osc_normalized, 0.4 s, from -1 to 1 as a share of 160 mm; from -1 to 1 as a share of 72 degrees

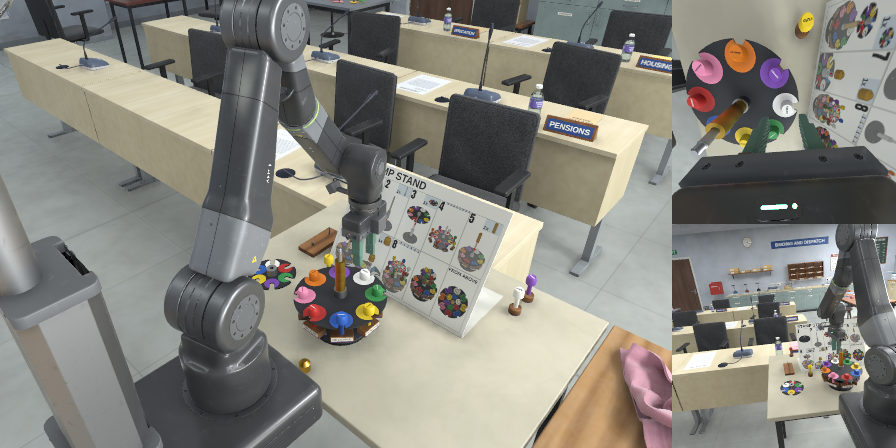R 462 41 165, 0 -1 -100, 98 17 0, 42. Base. Camera -223 -562 850, 59 59 -55, 70 -71 -2

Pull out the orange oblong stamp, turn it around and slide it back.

[-0.353, 0.384, -0.034, 0.002, -0.002, -0.429, 0.24, 0.000, 0.000, 0.000]
